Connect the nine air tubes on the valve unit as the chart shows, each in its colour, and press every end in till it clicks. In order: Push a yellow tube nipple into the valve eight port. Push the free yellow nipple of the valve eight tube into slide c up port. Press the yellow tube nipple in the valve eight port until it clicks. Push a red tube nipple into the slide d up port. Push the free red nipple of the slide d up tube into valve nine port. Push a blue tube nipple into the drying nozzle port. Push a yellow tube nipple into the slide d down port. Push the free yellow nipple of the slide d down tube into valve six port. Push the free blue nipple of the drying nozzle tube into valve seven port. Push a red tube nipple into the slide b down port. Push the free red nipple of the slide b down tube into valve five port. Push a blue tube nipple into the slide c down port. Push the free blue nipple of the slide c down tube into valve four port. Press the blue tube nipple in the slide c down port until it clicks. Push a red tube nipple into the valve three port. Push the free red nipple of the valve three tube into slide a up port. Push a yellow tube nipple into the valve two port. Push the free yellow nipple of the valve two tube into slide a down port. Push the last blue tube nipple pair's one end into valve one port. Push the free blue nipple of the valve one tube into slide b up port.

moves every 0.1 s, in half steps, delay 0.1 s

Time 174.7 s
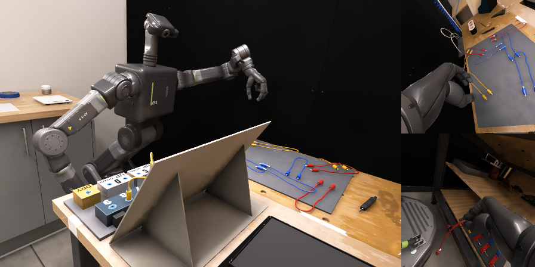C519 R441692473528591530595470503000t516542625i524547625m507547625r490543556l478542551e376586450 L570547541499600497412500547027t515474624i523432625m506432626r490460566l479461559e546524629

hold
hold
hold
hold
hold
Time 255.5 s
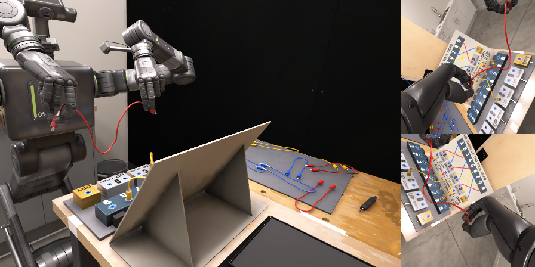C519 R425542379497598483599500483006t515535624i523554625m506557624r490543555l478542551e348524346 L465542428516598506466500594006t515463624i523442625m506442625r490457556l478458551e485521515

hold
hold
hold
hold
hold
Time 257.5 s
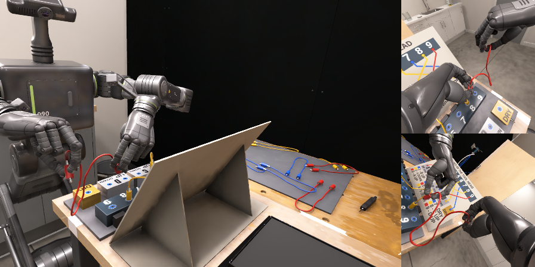C519 R443560355552584483586449507006t515535624i523554625m506557624r490543555l478542551e324550343 L456571384457589485466500594006t514463624i523442625m506442625r490457556l478458551e484547490

R522522472498492478500 L498568490496500506500
R518518480498494482500 L500556502
R512514486498494486500 L500544504e498518506
R508506492 L500524504
Lt502487496
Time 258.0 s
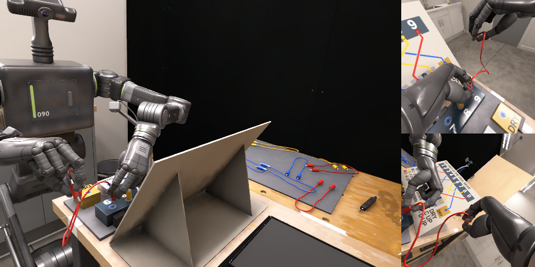C519 R448566349565574485576436513006t515535624i523554625m506557624r490543555l478542551e322555344 L455587381453587483466500594006t514463624i523442625m506442625r490457556l478458551e482557489

hold
L498498502
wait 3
R500496504 L500498504
Lt501489496m500505498
Lt501492497i499504499m500504498
R500498504
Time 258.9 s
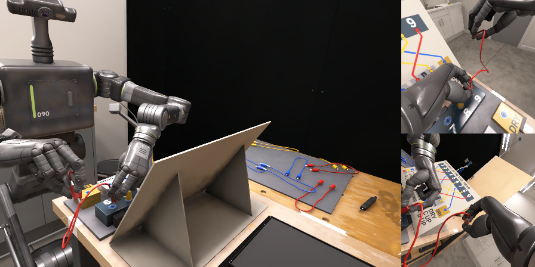C519 R448565348565574485576436513006t515535624i523554625m506557624r490543555l478542551e322555344 L455587381453587483466500594006t515462624i523442625m506442625r490457556l478458551e482558490

hold
hold
hold
L500500506492494504500
L500500508482490508500
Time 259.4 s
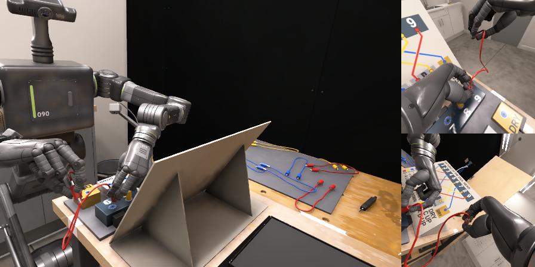C519 R449566348565574485576436513006t515535624i523554625m506557624r490543555l478542551e322555344 L455587381453587483466500594006t516463624i523441625m506442625r490457556l478458551e482558490

L500502508478488510500
L500502508478488510500
L498502506478488512500
L498504506478490510500
L498508504486494506500t501489496i499506498m500505498
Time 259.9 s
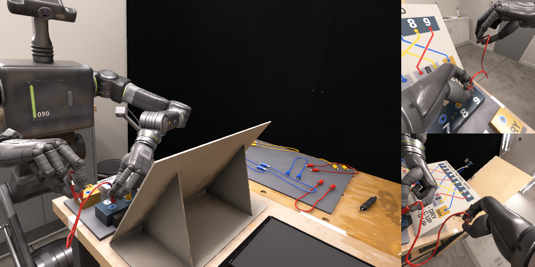C519 R449566348565574485576436513006t515535624i523554625m506557624r490543555l478542551e322555344 L455587382449578464456512589006t516463624i523441625m506442625r490456556l478458551e482565498

L500510504t501488496m500506498
L498512502t501487496i499507498
L498512502t501489497i499506498m500505498
Lt501488496m500506497
Lt501487495i499507497m499507497
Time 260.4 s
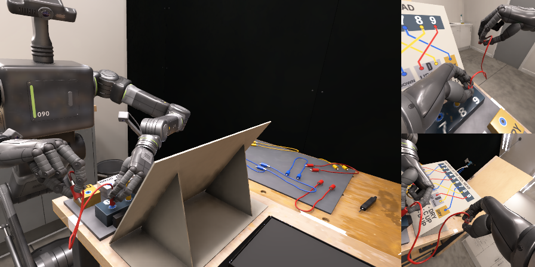C519 R449565348565574485576436513006t515535624i523554625m506557624r490543555l478542551e322555344 L455589382448574458454517587005t516462624i524441625m506442625r490456555l478458551e481568501

hold
Rt502512496m500494498 Li499507498
hold
L498506502t501481493i498511497m500510496r500501501
Rt501509497i499496498m500495498 L496510502t502478490i497513495m500512494
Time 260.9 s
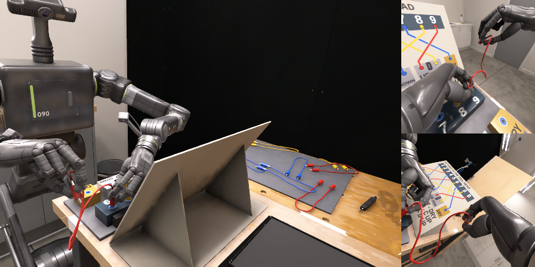C519 R449566348565574485576436513006t515536624i524554625m506558625r490543555l478542551e322555344 L455590382448574458454517587005t516461623i524441625m505442625r490456555l478458551e481569501

Rt500507498i499497499 L498512502504500502500
L500514498510500506500t502478490m500513494
L502516500508500510500
L504518504500500514500
L504522510490500510500
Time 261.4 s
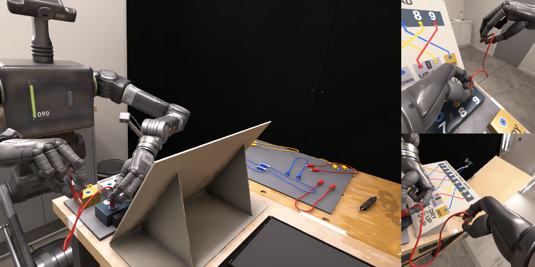C519 R448565349565574485576436513006t515535624i523555625m506558625r490543555l478542551e322555344 L455590381445574460453513587004t517460623i524441626m507441625r490457556l478458551e481568500

L498522514484500500500
L492520514486500488500
L486520510494498480500
L484518504504498478500
L486516496516500480500
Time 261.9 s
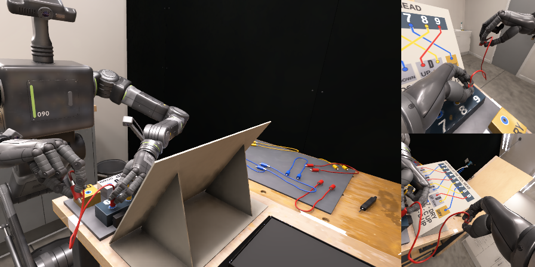C519 R449566349565574485576436513006t515535624i523555625m506558625r490543555l478542551e322555344 L455591383448570451453525585004t518459623i525440626m507440626r490457556l478458551e480573504

L490510492524500490500
L496510490528500502500
L502512490522500514500e506478470
Re498492498 L506516494514500520500
L508518500502500520500
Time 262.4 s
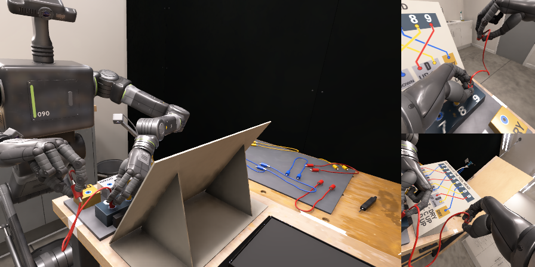C519 R449565349565574485576436513006t515535624i523555625m506558625r490543555l478542551e322556344 L455591381451579462454514588004t517460623i525441625m507441625r490457556l478458551e481568498

L504518506490498514500
L500518508488498502500
L496518506494500492500
L494516504500500490500
hold
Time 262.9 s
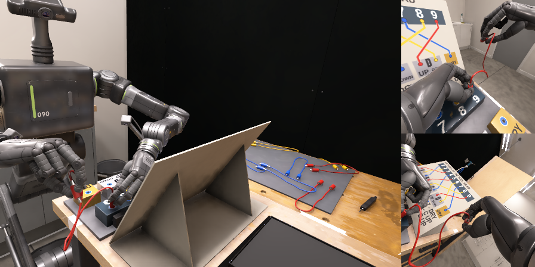C519 R448565349565574485576436513006t515535624i523555625m506558625r490543555l478542551e322554344 L455592382446572457453516587004t517460623i525441625m507441625r490457556l478458551e480571501

L496518504504500498500
hold
hold
L496512502t500481493i497512496m498511495
L496508502t499494497i498504498m499504497r500500503l501501503
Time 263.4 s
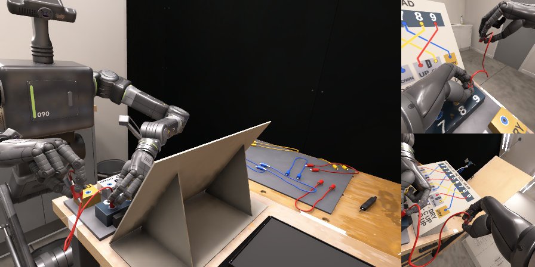C519 R448565349565574485576436513006t515535624i523555625m506558625r490543555l478542551e322554344 L455592382448573457453518587004t517460623i525441626m507441625r490457556l478458551e480571501

L498506502t498509500i500496499m499495499r500503505l501503505
L498504502t498514501i500493500m500492500r500502505l500502504
L498502502t498515502i500493500m500491501l500501503
R500496508502500500500 L498492502t499508501i499495500m500495500r500500503l500500502
R500496528508502506500 L502476506i499498500m500499500r500500503
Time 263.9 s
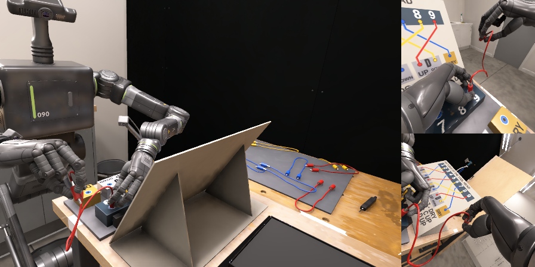C519 R449566348565574485576436513006t515535624i523555625m506558625r490543555l478542551e322555344 L455592382448574458453516587023t515472624i525434625m506433625r490459561l478461556e480571501

R503498550516504512500 L508456510t501499500i499500500r500500504l500500502
R503500570524506518500 L514432516i500501500r500500504
R505502580528508522500 L520418522498500496500r500500502l500500502
R505500586528508522500 L528420538496498490500l501500501e516454534
R505500586528508522500 L539434556494498482500
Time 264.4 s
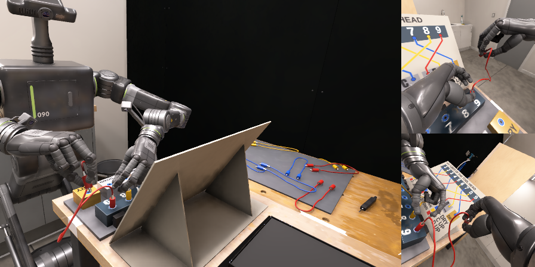C519 R449566361556583495583444501006t515535624i523555625m506558625r490543555l478542551e327556344 L457580384448575458454517587026t515474624i524433625m506432625r490459567l478461559e482565503

R505500584528508522500 L547452571494496476500
R505502586528508522500t500509498 L549462577492496472500
R505502584528506522500 L551474579492494470500
R505504584530506522500t500509497 L551482581490494470500
R505504582530508522500i499496499 L549488581490496470500
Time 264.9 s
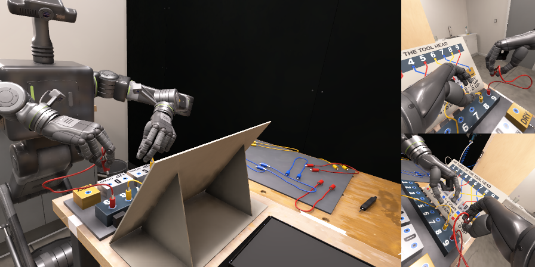C519 R450567383540591514591462483006t515535624i523555625m506558625r490543555l478542551e342557344 L470569401467581451455532583026t515473624i524433625m506432625r490459567l479461560e484557521

R503506582528508522500e562496513 L549490581490496470500
R503510582528506522500 L549490581492496468500
R503516580528506522500 L549490579492494468500
R503528580528508522500 L549492577492494470500
R503538572526508520500 L545494573492496472500
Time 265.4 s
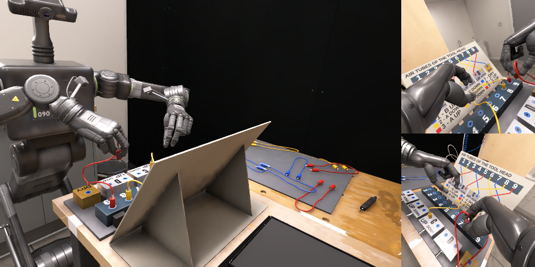C519 R451570405524590536594487470006t515535624i523555625m506558625r490543555l478542551e358558348 L484566421492582443463551578026t515473624i524433625m506432625r490459567l479461560e477553545

R501554548518504514500 L539494566492496474500
R498562520 L533494554492496478500
R496558502502500500500 L524494542494498484500
R496544500 L518494532496498488500
R496526500 L512496520498498492500
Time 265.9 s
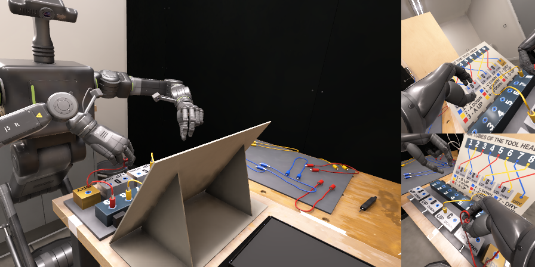C519 R451583416517587547594500466006t515535624i523555625m506558625r490543555l478542551e362566352 L495565437510577437472563573026t515473624i524433625m506432625r490459567l479461560e468547561

hold
hold
R498498498
L496498498
hold
hold
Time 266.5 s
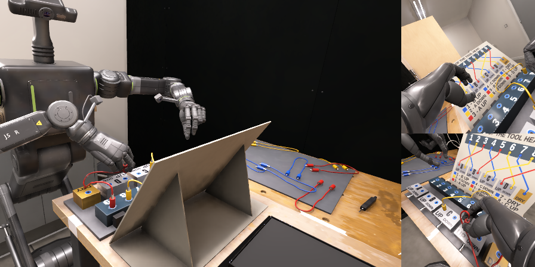C519 R451587416517587547594500466006t515535624i523555625m506558625r490543555l478542551e361569353 L497565439514576436474565572026t515473624i524433625m506432625r490459567l479461560e467546563

hold
hold
R496498496 L496498496
hold
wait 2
R498502502492502498500
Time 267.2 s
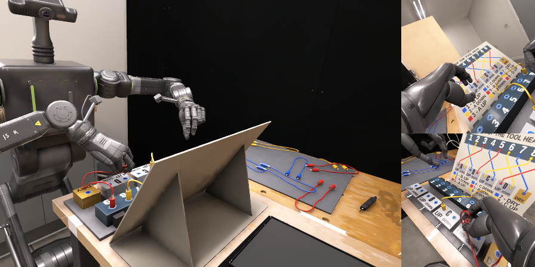C519 R451587415517587547594500466006t515535624i523555625m506558625r490543555l478542551e361569352 L497565439514576436474565572026t515473624i524433625m506432625r490459567l479461560e467546563

R496506504486506494500
R496506506482506492500e514496504
R496508506482506494500
R498508504488504496500
R496510502
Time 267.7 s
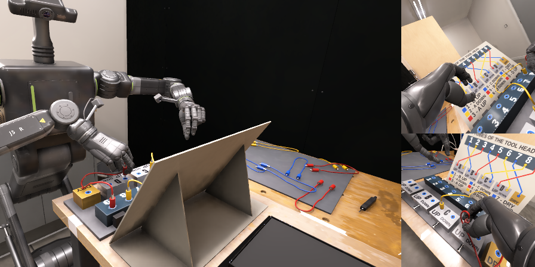C519 R451589416522591535592492462006t515535624i523555625m506558625r490543555l478542551e363568353 L497565439513576436474565572026t515473624i524433625m506432625r490459567l479461560e467546563

R496512500m500494497
R498510500 L496498498
R498506500t500509497i499495498m500493497
R498504500t500511497i499494498
Rt500512496m499492497
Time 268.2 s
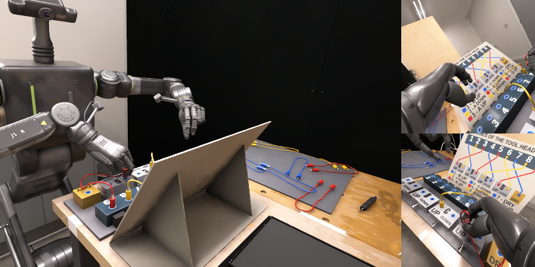C519 R451591416523591534592491462006t515535624i523554625m506557625r490543555l478542551e363570354 L497565439514576436474565572026t515473624i524433625m506432625r490459567l479461560e467546563

hold
hold
R496506500t501518493i498491496m500490495r500500501
R496510500500500502500t503523491i497488495m500488495
R500512498502500506500
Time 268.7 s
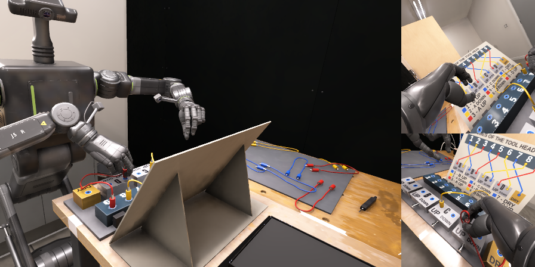C519 R451591416523591534592491462004t515536623i523553625m506557625r490543556l478542551e363570354 L497565439513576436474565572026t515473624i524433625m506432625r490459567l479461560e467546563

R502514498502500512500
R504514504494500512500t502523491r500500499
R502514508486500508500
R494516510484500496500
R488516506490498486500
